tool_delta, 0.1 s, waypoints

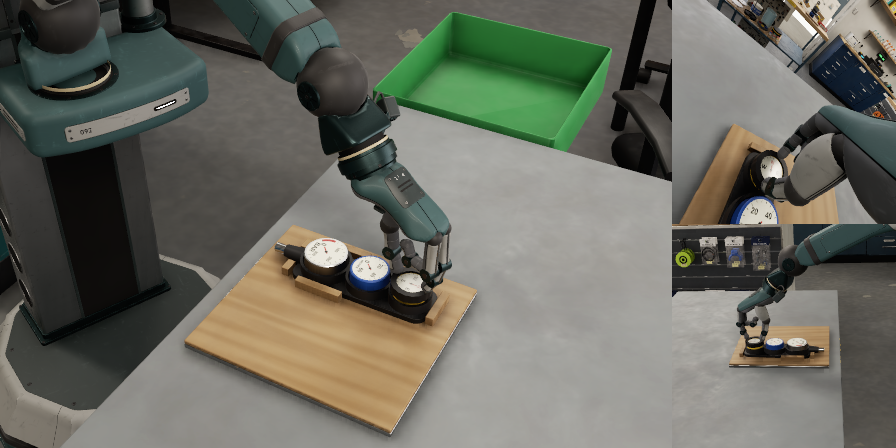R 91 663 734, 0 100 0, 72 0 -69, 17, tips 15 24 124, 15 69 125, 6 43 74. Camera 726, 0 63 78, 100 0 0

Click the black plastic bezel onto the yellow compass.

R500499507501501501501t500500500i500501500m500500500
